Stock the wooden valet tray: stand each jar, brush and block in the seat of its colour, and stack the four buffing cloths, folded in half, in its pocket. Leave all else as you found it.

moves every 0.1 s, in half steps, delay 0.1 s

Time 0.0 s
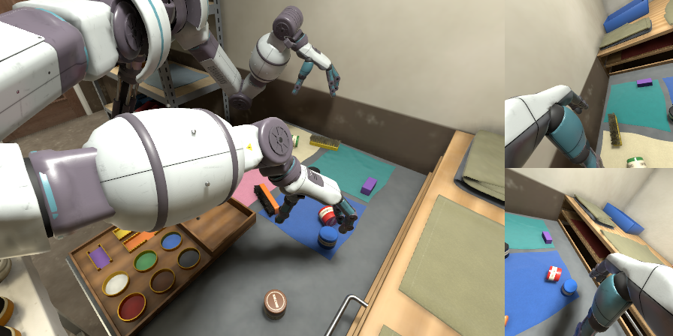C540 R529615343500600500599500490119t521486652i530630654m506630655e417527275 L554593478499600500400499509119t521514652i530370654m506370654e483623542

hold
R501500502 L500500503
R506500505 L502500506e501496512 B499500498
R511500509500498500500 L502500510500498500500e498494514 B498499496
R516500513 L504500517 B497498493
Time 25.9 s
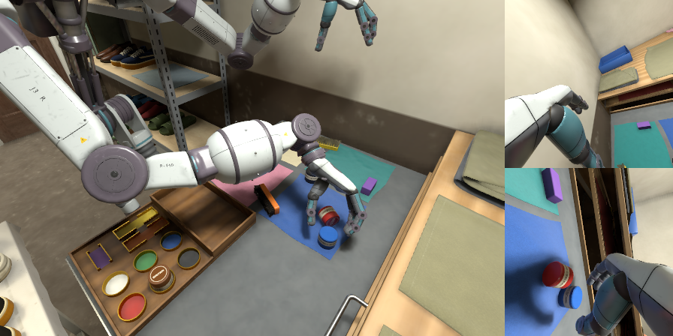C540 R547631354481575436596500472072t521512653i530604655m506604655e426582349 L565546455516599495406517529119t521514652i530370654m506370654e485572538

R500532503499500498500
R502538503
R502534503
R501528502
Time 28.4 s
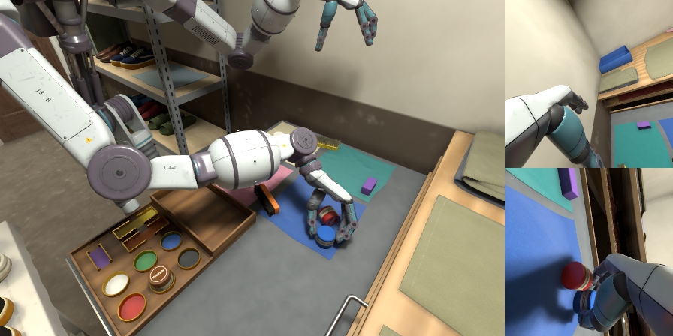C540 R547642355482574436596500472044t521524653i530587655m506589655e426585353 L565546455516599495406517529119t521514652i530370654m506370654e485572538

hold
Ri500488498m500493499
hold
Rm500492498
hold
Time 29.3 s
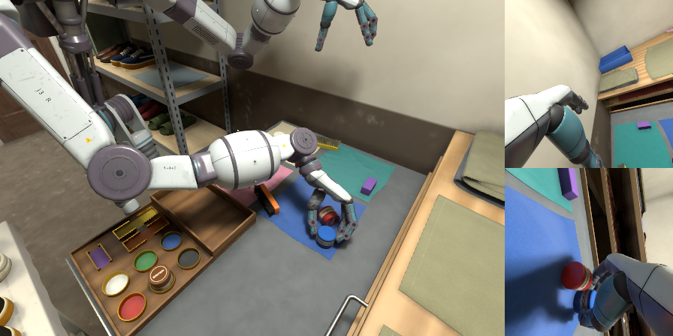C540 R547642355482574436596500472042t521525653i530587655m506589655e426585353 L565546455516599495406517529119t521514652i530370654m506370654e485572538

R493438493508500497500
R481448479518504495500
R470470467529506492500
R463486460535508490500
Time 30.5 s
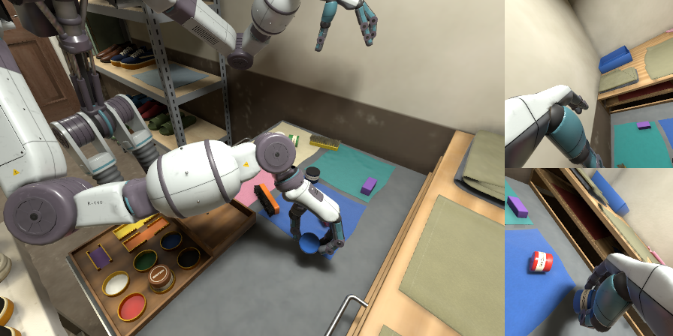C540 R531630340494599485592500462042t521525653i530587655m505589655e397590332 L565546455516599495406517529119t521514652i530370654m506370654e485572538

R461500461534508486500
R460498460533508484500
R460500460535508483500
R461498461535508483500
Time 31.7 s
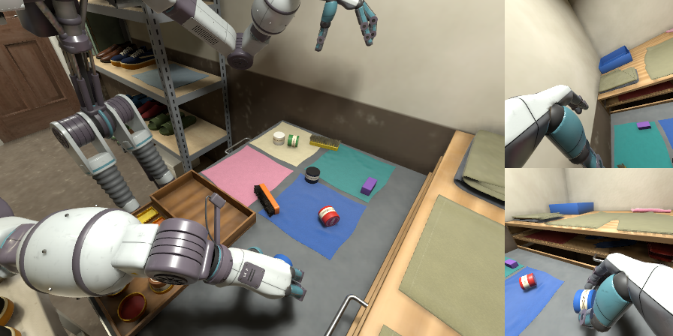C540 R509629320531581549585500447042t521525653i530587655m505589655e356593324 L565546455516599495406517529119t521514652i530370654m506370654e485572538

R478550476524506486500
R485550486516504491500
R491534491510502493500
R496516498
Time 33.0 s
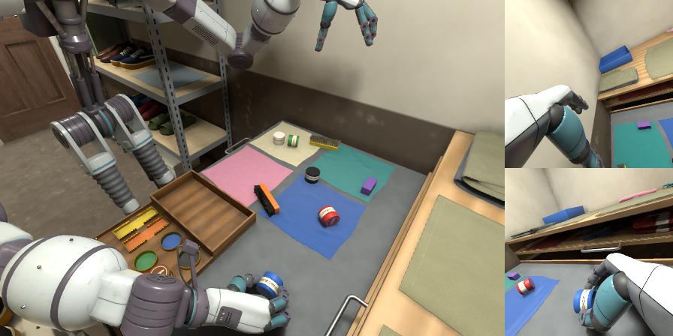C540 R503640315542567562583500444042t521525653i530586655m505589655e349595327 L565546455516599495406517529119t521514652i530370654m506370654e485572538

R500508500
R500508500
R500508500
R500508500
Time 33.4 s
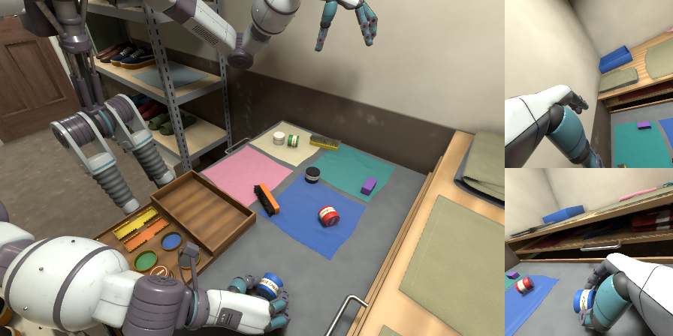C540 R504641315542567562583500444042t521525653i530586655m505589655e349596328 L565546455516599495406517529119t521514652i530370654m506370654e485572538

R500500500
hold
hold
hold
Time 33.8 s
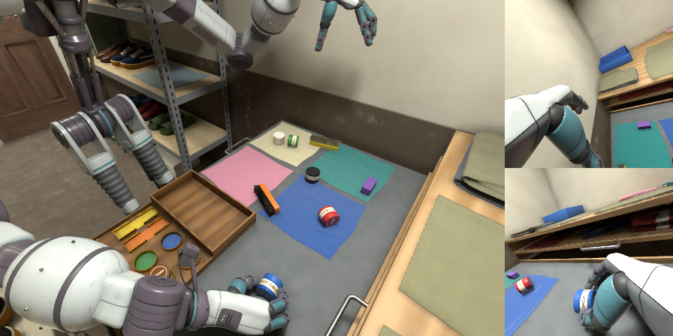C540 R503642315542567562583500444042t522525653i530586655m505589655e349596328 L565546455516599495406517529119t521514652i530370654m506370654e485572538

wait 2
R500500500t501515497i499491497m501494498
Rt500506499i500496499m500497499
Rt500499500i500501500m500501500
hold
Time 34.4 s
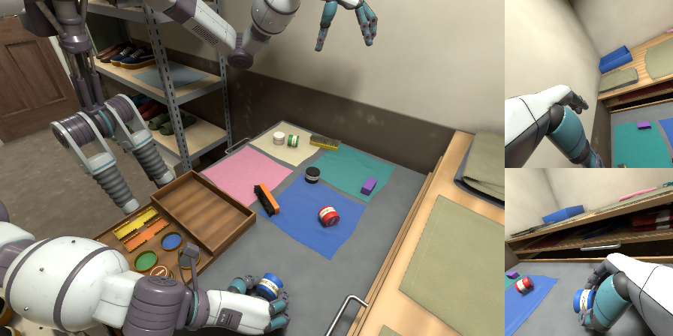C540 R504642315542567562583500444043t521525653i530587654m506588655e349596328 L565546455516599495406517529119t521514652i530370654m506370654e485572538

Ri500501500m500501500
Rt500499500i500501500m500501500
Rt500498500i500502500m500502500
Rt500494500i500508500m500507500
Rt500492500i500511500m500509500
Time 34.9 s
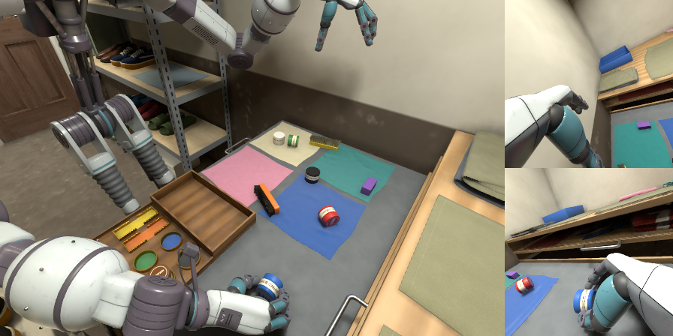C540 R503642315542567562583500444047t521522653i530589655m505591655e349596328 L565546455516599495406517529119t521514652i530370654m506370654e485572538

Rt500492500i500510500m500509500
Rt500496500
Rt500499500
R500500500500498500500t500501500
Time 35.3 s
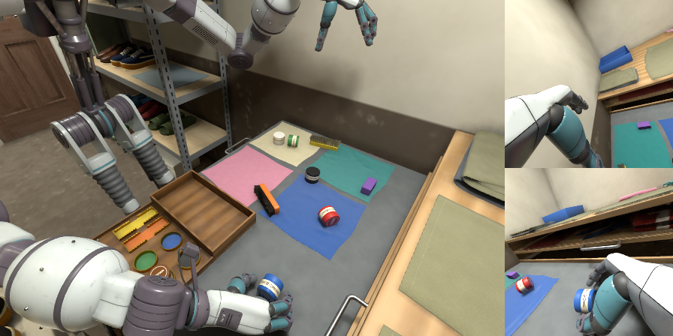C540 R503642315542567562583500444066t521514653i530600655m505601655e349596328 L565546455516599495406517529119t521514652i530370654m506370654e485572538

hold
hold
hold
hold
R500500500497500502500
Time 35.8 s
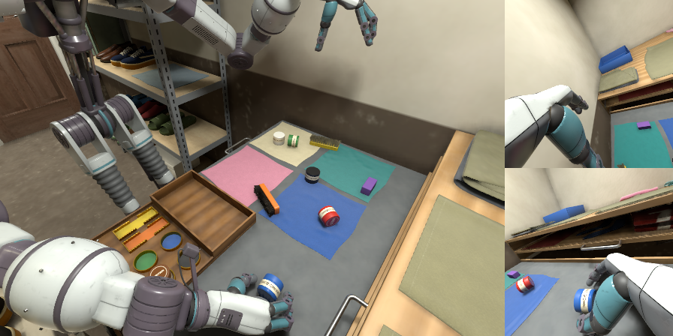C540 R503642315541567562583500444066t521515653i530601655m505602655e350595328 L565546455516599495406517529119t521514652i530370654m506370654e485572538

R501498502493500505500
R502496503487500509500
R502498506480500514500
R503498508473500517500
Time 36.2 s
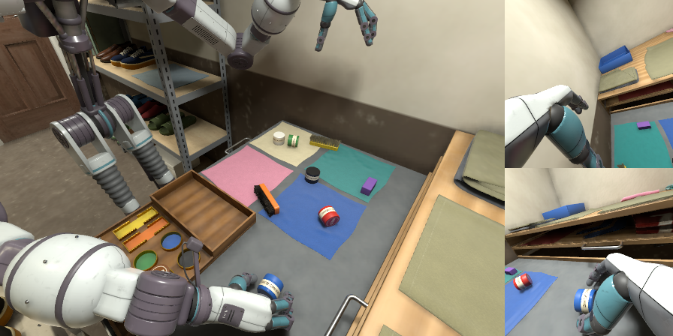C540 R504642315538572558583500444066t521515653i530601655m505602655e350595327 L565546455516599495406517529119t521514652i530370654m506370654e485572538

R504496509469500519500
R507494510469500522500
R507496510467500523500
R506496508467500523500
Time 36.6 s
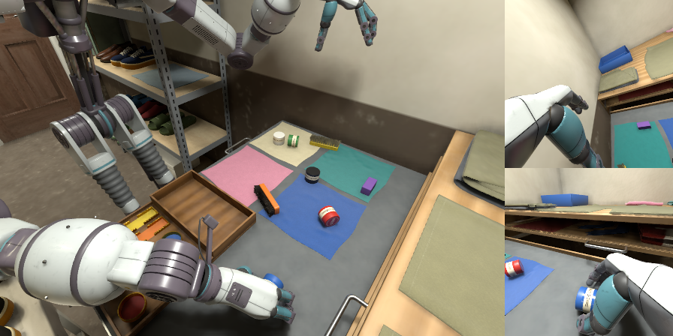C540 R504642316528587541583500444066t521515653i530601655m505602655e352595327 L565546455516599495406517529119t521514652i530370654m506370654e485572538

R507496510466498521500
R507498510467498523500
R508498511467498523500
R505500511467500523500
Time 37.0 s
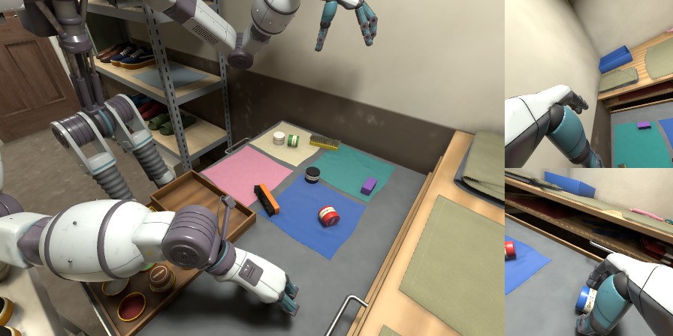C540 R505641317514597520583500445066t521515653i530601655m505602655e359595327 L565546455516599495406517529119t521514652i530370654m506370654e485572538

R507498510466500521500
R507500510466500521500
R507500510467500523500
R505502511467500523500
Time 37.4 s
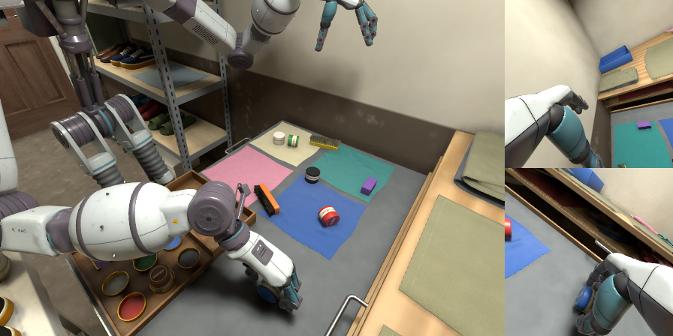C540 R505641318500600498583499445066t521515653i530601655m505602655e367596329 L565546455516599495406517529119t521514652i530370654m506370654e485572538

R505504511467498523500
R505506511467498523500
R508504511467500523500
R507504510467500523500
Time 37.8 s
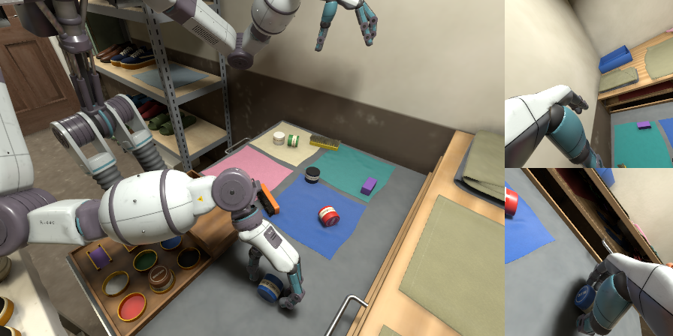C540 R506642319485596476584499445066t521515653i530601655m505602655e376596331 L565546455516599495406517529119t521514652i530370654m506370654e485572538

R507506510467500523500e550492509
R506506508467500523500
R507506510467500523500
R505508511467500523500
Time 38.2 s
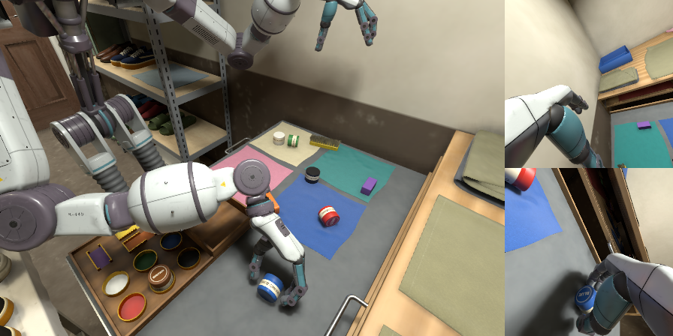C540 R506642320471584455583499445066t521515653i530601655m505602655e386595333 L565546455516599495406517529119t521514652i530370654m506370654e485572538

R506508508467500523500
R505506507470500521500
R505504507473500517500
R502504506480500514500
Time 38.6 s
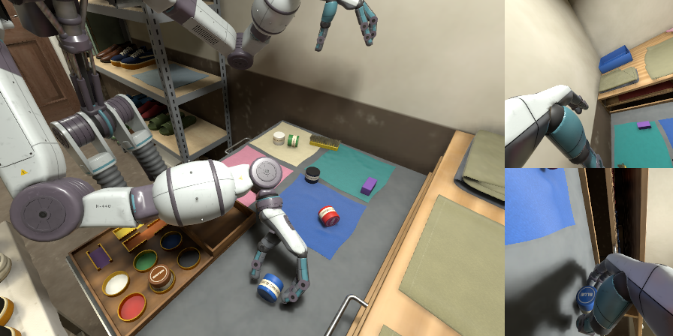C540 R507643320460568438583500445066t521515653i530601655m505602655e395594337 L565546455516599495406517529119t521514652i530370654m506370654e485572538

R501504504487500509500
hold
hold
hold
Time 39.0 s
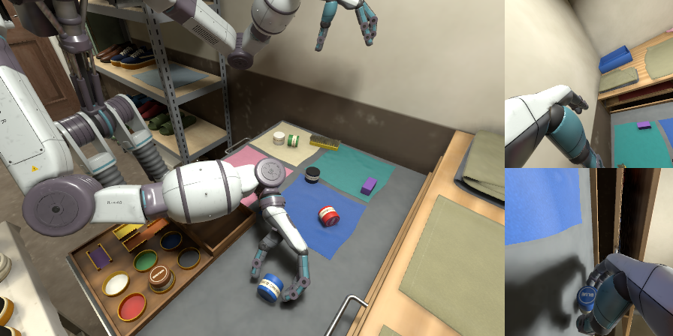C540 R507643321456560433583500445066t521515653i530601655m505602655e399593339 L565546455516599495406517529119t521514652i530370654m506370654e485572538

Rt500501500i500499500m500499500
Rt500505500i500496500m500495500
Ri500495500
Rt500505500i500495500m500495500
Rt500504500i500495500m500494500
Rt500504500i500494500m500494500
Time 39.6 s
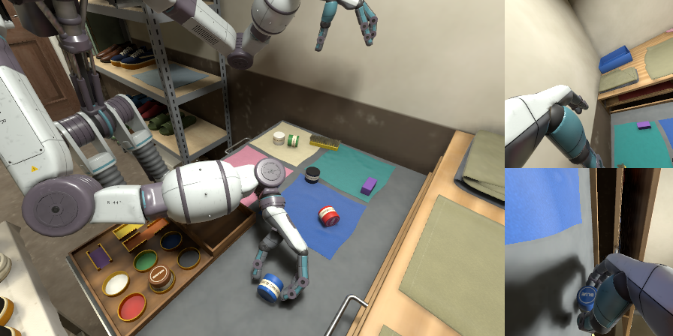C540 R507643321456560433583500445057t521519653i530596655m505597655e399593339 L565546455516599495406517529119t521514652i530370654m506370654e485572538

Ri500494500m500494500
Rt500504500i500494500m500494500
Rt500504500i500494500m500494500
Rt500499500i500499500m500494500
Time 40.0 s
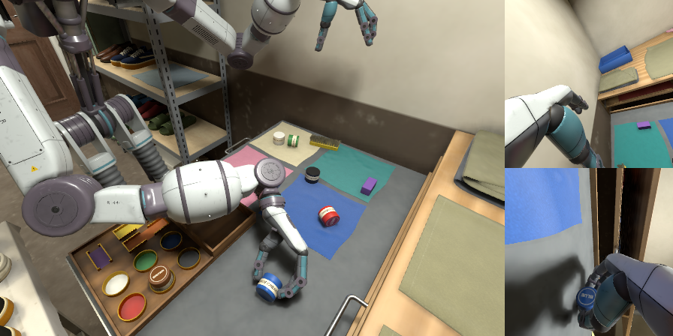C540 R507643321456560433583500445046t522523653i530590655m505589655e399593339 L565546455516599495406517529119t521514652i530370654m506370654e485572538

Rt500505499i500496499m500499499
Rt501513498i500492498m500498498
Rt501520496i500488497m501496498
hold
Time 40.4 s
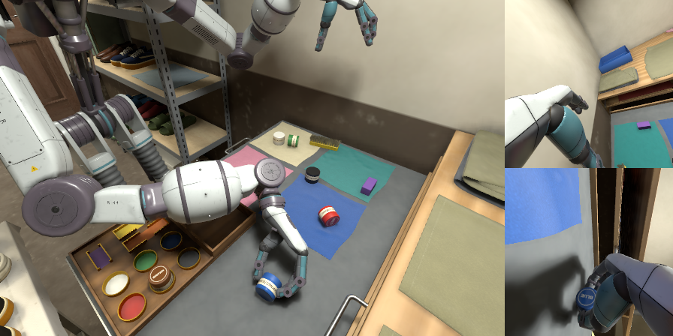C540 R507643321456560433583500445044t522523653i530588655m505587654e399593339 L565546455516599495406517529119t521514652i530370654m506370654e485572538

Rt501519497i499488498m500494499
hold
Rt502518497i499487497
hold
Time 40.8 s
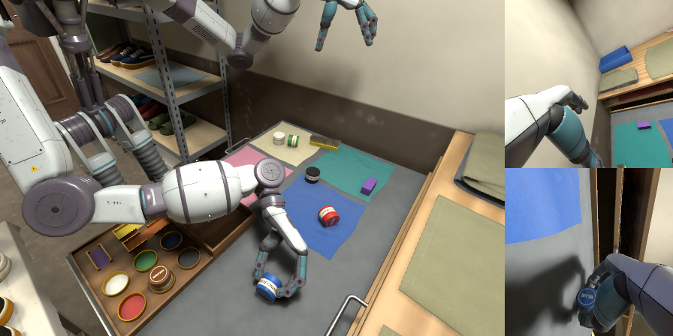C540 R507643321456560433583500445043t521525653i530588655m505587655e399593339 L565546455516599495406517529119t521514652i530370654m506370654e485572538

R502496499
R500488500
R500472500
R498452501e501490480
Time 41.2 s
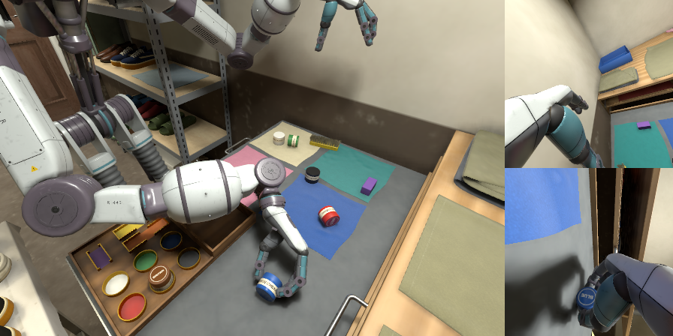C540 R507642321456560433583500445042t522524653i530588655m505586655e399593339 L565546455516599495406517529119t521514652i530370654m506370654e485572538

R494438502505500497500
R479442505515502490500
R466454507526506484500
R459472507529506482500
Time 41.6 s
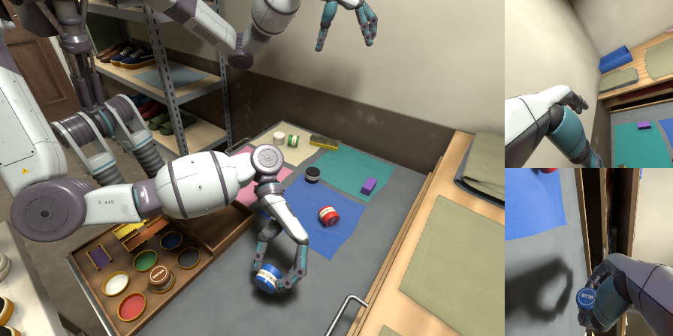C540 R505632322458565436583499445042t522524653i530588655m505586655e397592335 L565546455516599495406517529119t521514652i530370654m506370654e485572538

R459480507530506479500
R459486507530506479500
R459486507530506479500e435510491
R460486506527506479500e435508491
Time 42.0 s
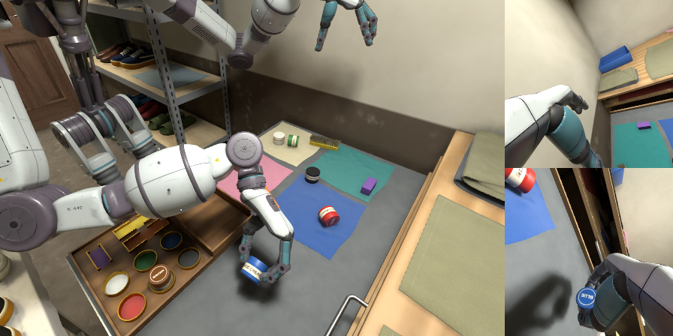C540 R497628324466582453581500442042t522524653i530588655m505586655e384595333 L565546455516599495406517529119t521514652i530370654m506370654e485572538

R457486505527508479500
R457488508530506479500
R457488505528506478500
R459488507528506478500
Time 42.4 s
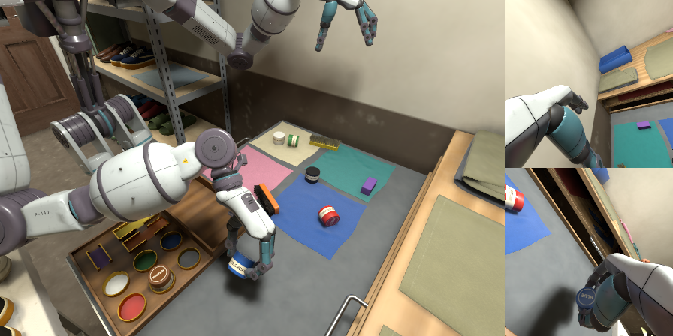C540 R489626326478593472579500438042t522524653i530588655m505586655e370597332 L565546455516599495406517529119t521514652i530370654m506370654e485572538

R456490507528506478500
R454490508528506478500
R451492510527506476500e411500506
R447492515526506477500
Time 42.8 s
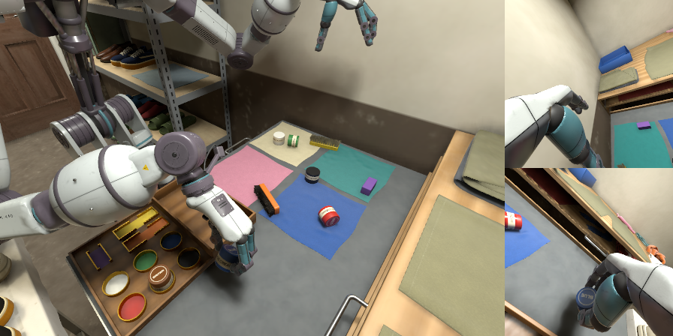C540 R481624328493599491576500435042t522524653i530588655m505586655e354599333 L565546455516599495406517529119t521514652i530370654m506370654e485572538

R441494520526506477500
R432496525527508476500
R423498529526508474500
R416500534524508476500t500518496
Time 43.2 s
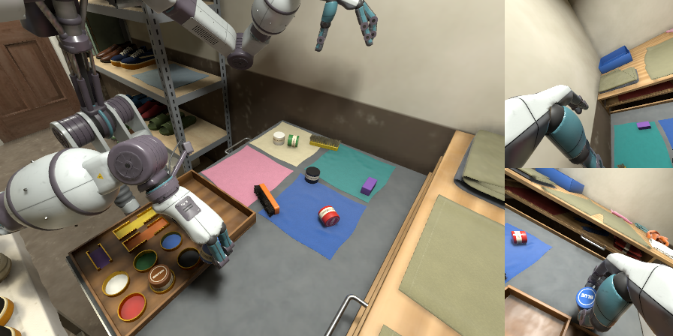C540 R471622333509599510573500432042t522524653i530588655m505586655e334598337 L565546455516599495406517529119t521514652i530370654m506370654e485572538

R413502539524508476500
R410504543526510474500e358464558
R408506543526510474500
R408510543523510474500
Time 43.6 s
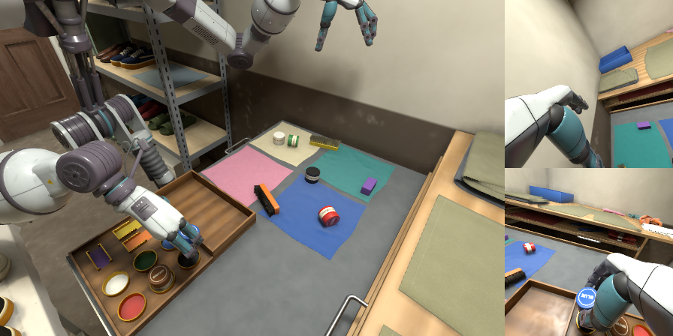C540 R454622341527593526569500427042t521524653i530588655m505586655e306594347 L565546455516599495406517529119t521514652i530370654m506370654e485572538

R417520541522508475500
R438540534516506481500
R463550521511502488500
R484544511
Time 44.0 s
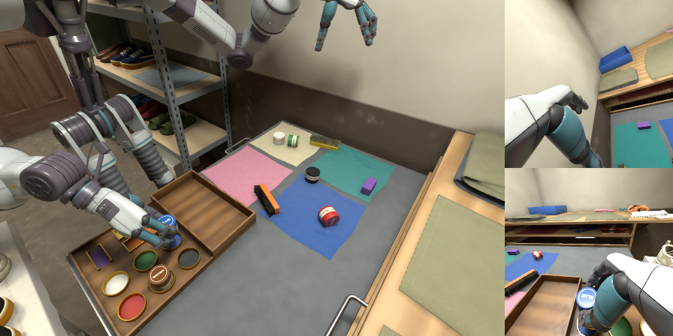C540 R438626349543582536565500424042t520524653i530588655m505586655e282584361 L565546455516599495406517529119t521514652i530370654m506370654e485572538

R493528505503500498500
hold
hold
hold
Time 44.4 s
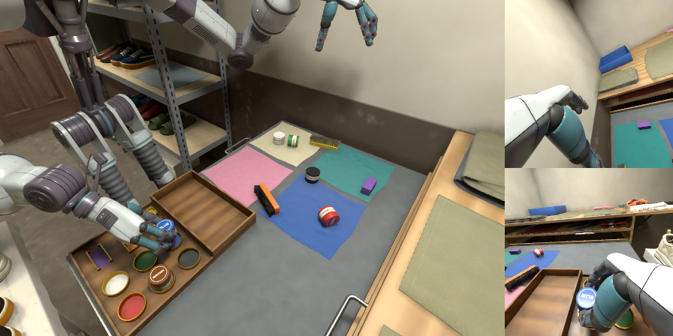C540 R436632351546580539564500423042t520524653i530588655m505586655e279582364 L565546455516599495406517529119t521514652i530370654m506370654e485572538

R500500500t503519497i500488497
R502502499
R504504499
R504506499
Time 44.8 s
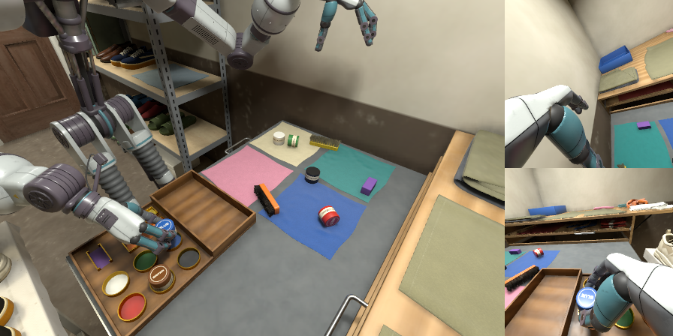C540 R436632351546580539564500423042t521524653i530588655m505586655e279582364 L565546455516599495406517529119t521514652i530370654m506370654e485572538

R504508499
R503510500
R502510499
R500512500
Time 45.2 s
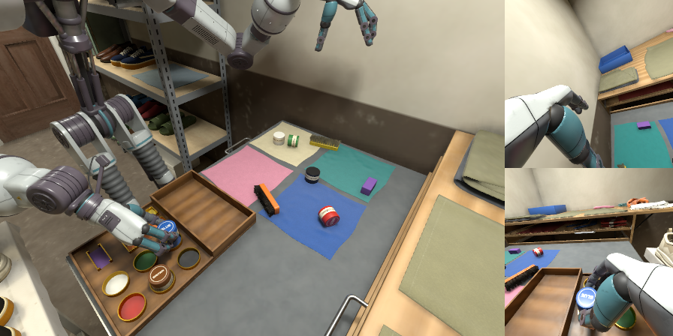C540 R437634351546580539564500424042t521524653i530588655m505586655e280583365 L565546455516599495406517529119t521514652i530370654m506370654e485572538

R500512500
R500510500
R500510500
R500510500
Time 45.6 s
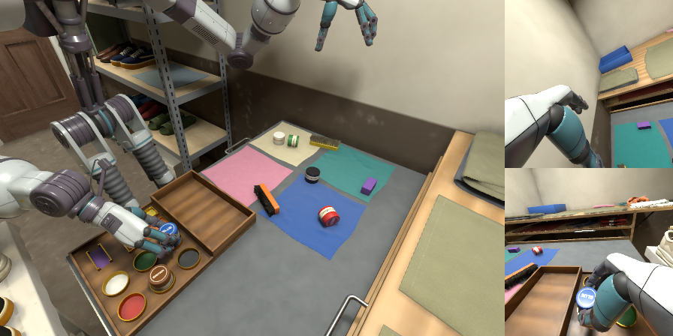C540 R437636351546580539564500423042t521524653i530588655m505586655e281584365 L565546455516599495406517529119t521514652i530370654m506370654e485572538

R500512500
R500510500
R500510500
R500510500
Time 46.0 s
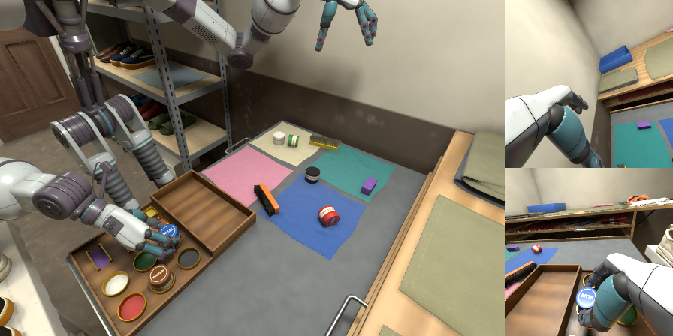C540 R437638351546580539564500423042t521524653i530588655m505586655e281584366 L565546455516599495406517529119t521514652i530370654m506370654e485572538

R500510500
R500500500
hold
hold
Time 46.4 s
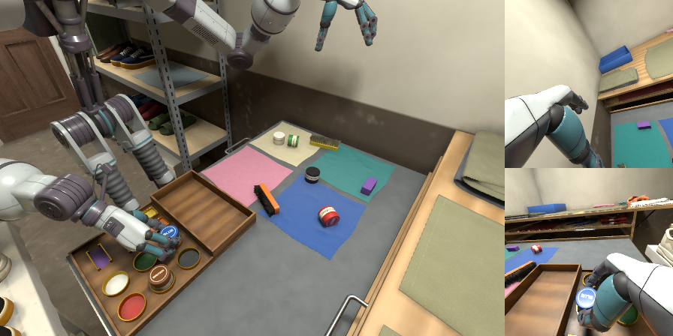C540 R437639351546580538564499424042t522524653i530587654m506586654e281584366 L565546455516599495406517529119t521514652i530370654m506370654e485572538

R500500500
hold
hold
Rt501516497i499490498m501496499
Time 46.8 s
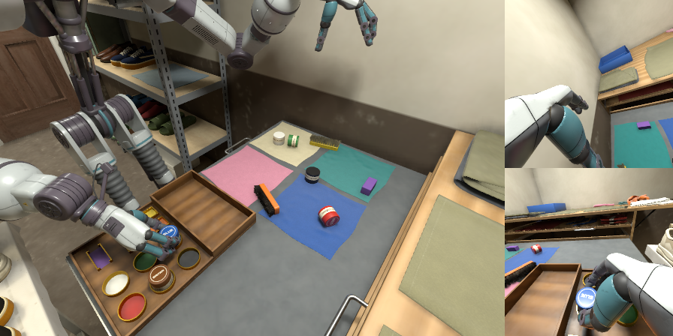C540 R437639351546580538564500423042t522524653i530587654m505586654e281584366 L565546455516599495406517529119t521514652i530370654m506370654e485572538

Rt500507499i500496499m500498499
Rt500499500i500501500m500501500
hold
Ri500501500m500501500
Rt501500500i500501500m500502500
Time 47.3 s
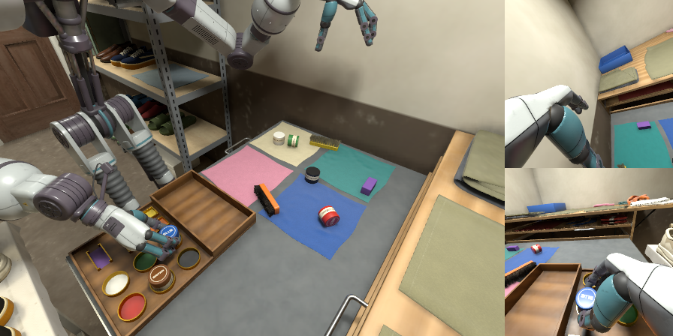C540 R437639351546580539564500423046t521522653i530589655m505587654e281584366 L565546455516599495406517529119t521514652i530370654m506370654e485572538

Rt500498500i500502500m500503500
Rt500494500i500506500m500509500
Rt500492500i500509500m500511500
Rt500495500
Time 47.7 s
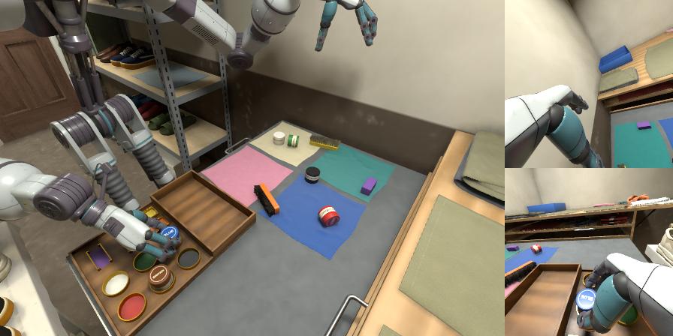C540 R437639351546580539564500423054t521518653i530593655m505593654e281584366 L565546455516599495406517529119t521514652i530370654m506370654e485572538

Rt500499500
hold
Rt500502500
Rt500501500
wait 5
R500492500
R500480500
